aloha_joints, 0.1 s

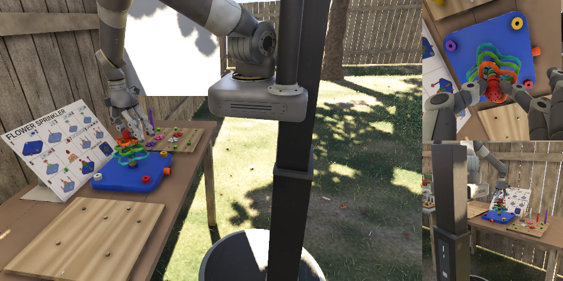R joints -57 56 -59 115 49 60 134, 534 82 176, 0 0 -100, -98 18 0, 19, tips 0 -21 174, 30 99 175, 0 21 177, -30 99 175. Torso joints 916. Base. Camera -105 833 559, 32 -84 -43, -94 -33 -5
[-0.996, 0.981, -1.032, 2.013, 0.860, 1.051, 2.344, 0.12, 0.000, -0.021, 0.174, 0.030, 0.099, 0.175, 0.000, 0.021, 0.177, -0.030, 0.099, 0.175, 0.916, 0.000, 0.000, 0.000]

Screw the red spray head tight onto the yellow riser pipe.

[-1.014, 0.999, -1.056, 2.010, 0.880, 1.076, 2.448, 0.01, 0.000, -0.001, 0.165, 0.030, 0.099, 0.175, 0.000, -0.015, 0.158, -0.030, 0.099, 0.175, 0.917, 0.000, 0.000, 0.000]
